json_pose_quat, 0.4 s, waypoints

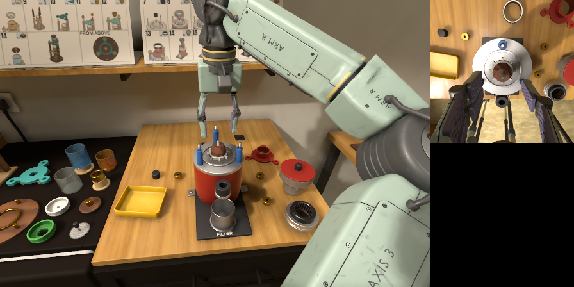R 672 -17 224, 0 0 -100, 9 -100 0, 58. Base. Head -1 35. Camera 244 -2 475, 82 -1 -57, -2 -100 0
{"arm": {"position": [0.672, -0.017, 0.224], "rotation": [0.000, -0.999, -0.045, -0.001], "gripper": 0.058}, "base": [0.000, 0.000, 0.000], "head": [-0.018, 0.612]}

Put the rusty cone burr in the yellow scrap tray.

{"arm": {"position": [0.672, -0.017, 0.166], "gripper": 0.048}, "head": [-0.020, 0.611]}
